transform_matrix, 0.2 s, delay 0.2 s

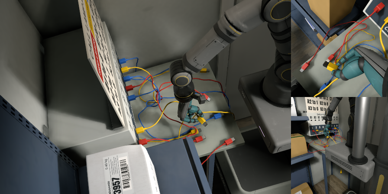R 371 22 952, -61 12 -78, 79 18 -59, 4, tips 12 27 104, 13 51 106, 6 38 53. Base. Camera 509 484 1883, 2 -55 -84, -96 23 -17
matrix: -0.073 0.786 -0.614 0.371 0.976 0.183 0.118 0.022 0.205 -0.591 -0.780 0.952; gripper: 0.004; thumb: 0.012 0.027 0.104; index: 0.013 0.051 0.106; middle: 0.006 0.038 0.053
base: 0.000 0.000 0.000

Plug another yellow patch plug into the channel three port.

matrix: 0.439 0.783 -0.441 0.403 0.898 -0.379 0.223 0.004 0.007 -0.494 -0.869 0.978; gripper: 0.000; thumb: 0.014 0.041 0.100; index: 0.015 0.036 0.100; middle: 0.006 0.037 0.053
